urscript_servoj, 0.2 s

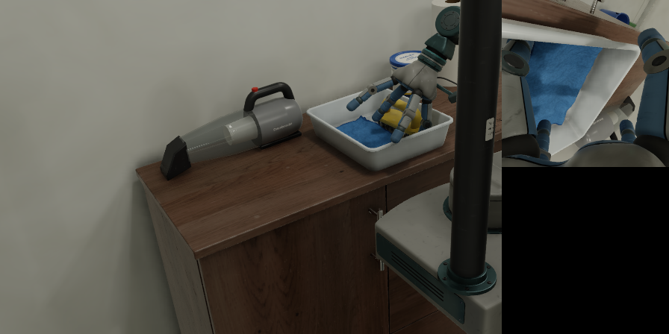R joints 93 -78 15 122 -50 34 -46, 393 -24 78, 12 63 -77, 41 67 62, 160, tips 0 -92 158, 93 0 157, 0 94 157, -94 0 157. Torso joints 490. Camera -618 726 694, 81 -32 -48, -43 -89 -13
servoj([1.6153, -1.3544, 0.2645, 2.1349, -0.8769, 0.5854, -0.7977])
rq_move(0)
set_thumb([0.000, -0.092, 0.158])
set_index([0.093, 0.000, 0.157])
set_middle([0.000, 0.094, 0.157])
set_ring([-0.094, 0.000, 0.157])
set_torso([0.490])

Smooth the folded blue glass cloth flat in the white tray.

servoj([1.6164, -1.3492, 0.2526, 2.1356, -0.8924, 0.5938, -0.7820])
rq_move(1)
set_thumb([0.000, -0.094, 0.157])
set_middle([0.000, 0.093, 0.157])
